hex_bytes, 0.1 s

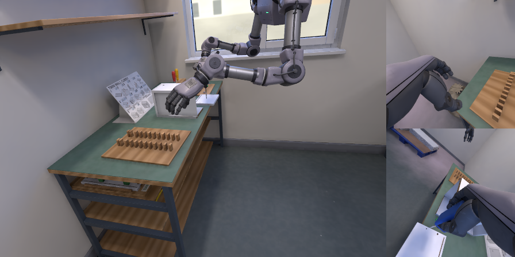R 50 400 1513, -2 100 1, -36 1 -93, 35, tips 15 20 124, 22 69 125, 5 69 125, -13 67 122, -32 64 110. L -102 323 810, -42 90 14, 72 24 65, 65, tips 15 -6 124, 24 -87 125, 5 -87 125, -14 -86 122, -36 -87 109. Base. Camera 1417, -5 47 88, 99 11 0

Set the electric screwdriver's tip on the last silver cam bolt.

800800800800800800CA7800800800800800800800800800800800800800800800800800800800800800520800800800800800800800800800800800800800800800800800800
